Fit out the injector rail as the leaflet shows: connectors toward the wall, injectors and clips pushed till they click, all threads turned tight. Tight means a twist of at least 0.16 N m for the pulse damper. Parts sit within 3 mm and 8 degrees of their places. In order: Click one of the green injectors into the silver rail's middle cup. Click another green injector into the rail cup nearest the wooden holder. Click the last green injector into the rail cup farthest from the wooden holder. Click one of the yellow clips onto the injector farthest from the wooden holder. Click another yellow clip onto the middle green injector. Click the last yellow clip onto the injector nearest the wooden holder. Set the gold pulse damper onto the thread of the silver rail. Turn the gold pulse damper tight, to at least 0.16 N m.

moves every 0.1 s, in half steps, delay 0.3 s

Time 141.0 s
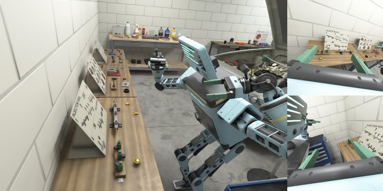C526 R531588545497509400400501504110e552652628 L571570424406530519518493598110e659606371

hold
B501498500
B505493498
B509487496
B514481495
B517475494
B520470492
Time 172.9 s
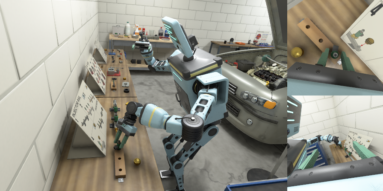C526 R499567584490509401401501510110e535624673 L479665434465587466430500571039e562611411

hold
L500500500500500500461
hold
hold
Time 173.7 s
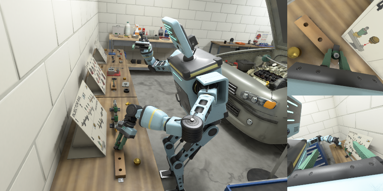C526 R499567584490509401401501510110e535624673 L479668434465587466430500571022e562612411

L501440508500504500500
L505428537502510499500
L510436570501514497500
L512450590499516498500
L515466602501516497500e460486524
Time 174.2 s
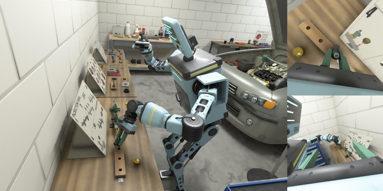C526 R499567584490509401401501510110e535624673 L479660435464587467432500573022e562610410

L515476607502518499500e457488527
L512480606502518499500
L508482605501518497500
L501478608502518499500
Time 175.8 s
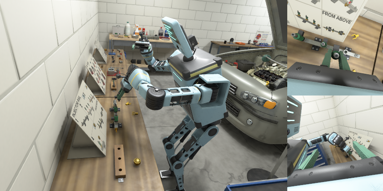C526 R499567584490509401401501510110e535624673 L466638522454588489477500597022e523601456

L491538510501504502500
hold
hold
hold
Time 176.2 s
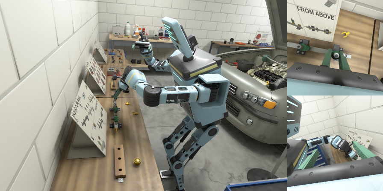C526 R499567584490509401401501510110e535624673 L459646533452588493484500599022e520604468

L499512498502500499500
L498522496
L500522496501500497500
L499516498
L500514500
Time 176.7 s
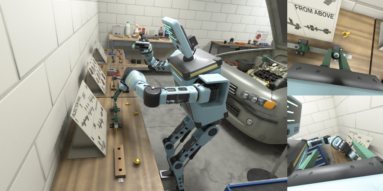C526 R499567584490509401401501510110e535624673 L459647533452587493485499599022e520605468

L501512502
L500510500
L500508500
L502506499
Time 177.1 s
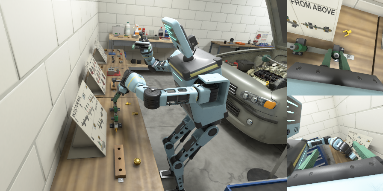C526 R499567584490509401401501510110e535624673 L459651533453588494484499599022e520607468

hold
hold
L500506500
L500512500
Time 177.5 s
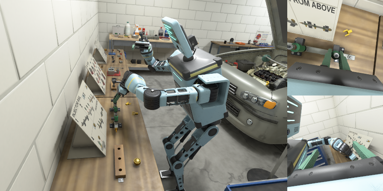C526 R499567584490509401401501510110e535624673 L459653533453588494485499599022e520608468

L500518500
L500520500
L500526500
L500532500
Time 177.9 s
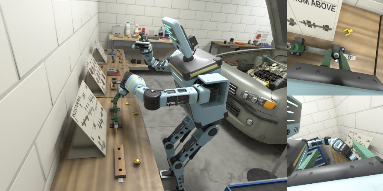C526 R499567584490509401401501510110e535624673 L459655533453588494484499599022e520609468

hold
hold
L500520500
L500510500
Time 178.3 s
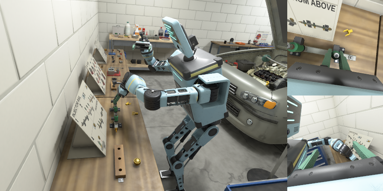C526 R499567584490509401401501510110e535624673 L459655533451587493484499599022e521609468

L500500500
L500494500
L500492500
hold
hold
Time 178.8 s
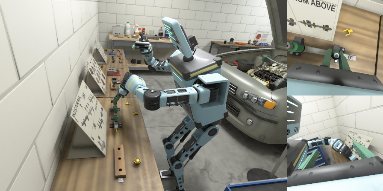C526 R499567584490509401401501510110e535624673 L459655533452587493484499599022e520609468

L500492500502500499516
hold
hold
hold
hold
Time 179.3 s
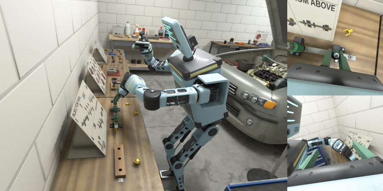C526 R499567584490509401401501510110e535624673 L459654533452587493485499599028e521609468

hold
hold
L504478500497506497500
L508454503495516493500
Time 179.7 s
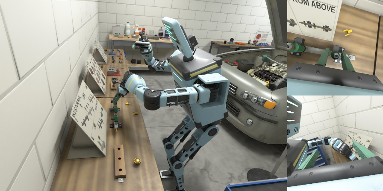C526 R499567584490509401401501510110e535624673 L459654533452588494485499599038e520609468

L511446506489536485500
L515456511482556477500
L520464522481570476500
L526476535484576477500
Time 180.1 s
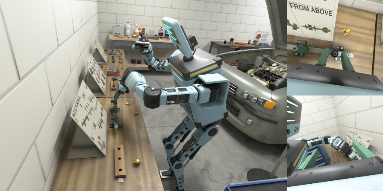C526 R499567584490509401401501510110e535624673 L460647533455589495493502600038e520606468

L529496542488578477500
L530516544491578478500
L527528543494580481500
L526534541497580482500
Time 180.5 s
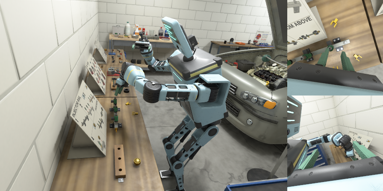C526 R499567584490509401401501510110e535624673 L465641539471596503545511589038e519599470

L524536540500578485500
L523538538504580485500
L523538538510580487500
L525536537512580488500
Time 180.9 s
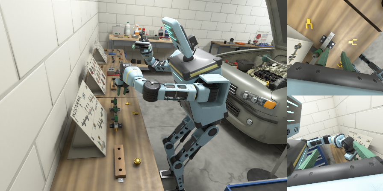C526 R499567584490509401401501510110e535624673 L470647548489599511588504548038e519601477

L525536537516580491500
L522536536518578492500
L520540533524576494500
L519540529524572496500
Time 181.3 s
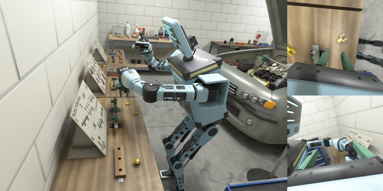C526 R499567584490509401401501510110e535624673 L475655556508598519599494490038e519606484

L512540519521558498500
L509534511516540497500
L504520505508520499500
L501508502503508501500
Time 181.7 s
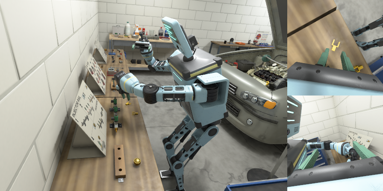C526 R499567584490509401401501510110e535624673 L480663563524593527580497440038e520612492

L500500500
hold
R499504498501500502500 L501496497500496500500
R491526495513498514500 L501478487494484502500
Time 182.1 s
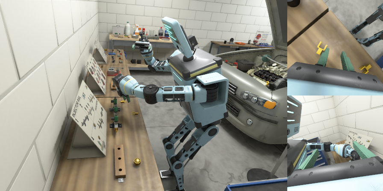C526 R499567584490509401401501510110e535624673 L480667564528592528570500429038e521615496

R483552492525494528460 L503458471491468504500
R477572488535490542460 L509452444487454505500
R473586483542486547460 L516458421487444505500
R471596482546482552460 L520460404487438505500
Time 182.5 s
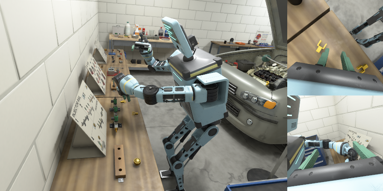C526 R498571583490514402401493509110e534624673 L481664562525593528576499435038e521615493

R470600485549476553461 L523462397490432507500
R469604487551470552500 L524464394492430508500
R469604487552466550500 L524464392495430509500
R469602487551462548500 L524464392499430509500
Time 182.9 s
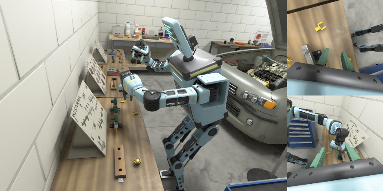C526 R492590580491540409410458490054e530625669 L484654545509596526596499472038e521611470

R469600487549456544500 L524462392501430508500
R469600487550452540500 L524464392506430508500
R467600490548450536500 L524462392509430511500
R469598489546446531500 L524464394513430510500
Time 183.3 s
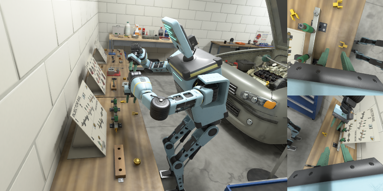C526 R485612577493568427438440450037e524626664 L490647522489597524597505524038e529608444

R469598489547442528500 L524462392515430511500
R469598489547440523500e465488458 L524464394520434511500
R470594491546440517500e465482458 L524464398521440513500
R471594493544438512500e464476457 L521470413517452510500
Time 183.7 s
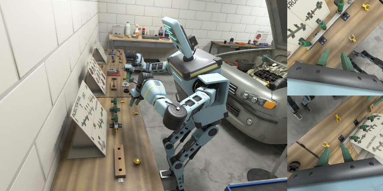C526 R478634574496588453480454414037e517628655 L495638498469593520571508570038e544606423

R473594492543438508500e465484449 L516476430513468505500
R477584497535450505500 L509486459507484501500
R486570497524466501500 L503494486
R494542501513482499500e492498486 L500500500
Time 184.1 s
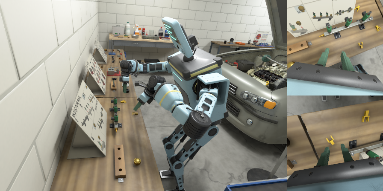C526 R471655572499599485527485405037e509625645 L501631478454587517537501593038e565604408

R498516501
hold
R502500499
hold
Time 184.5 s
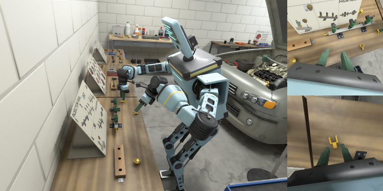C526 R469667572500600501548500412037e506625638 L501630475453587517533500594038e571603406

hold
R493512499 L500500500
R488524498
R492532497
R497532497
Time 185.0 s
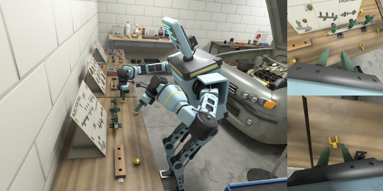C526 R469667572500600500547500412037e506624638 L501630474453587517533500594038e571603406

R500528500
R500522500
R500514500
R500510500
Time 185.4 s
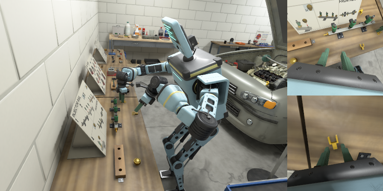C526 R467673571500600500547500412037e506626637 L501630474453587517533500594038e571603406

R500506500500502500463
hold
R500506500500500500500
hold
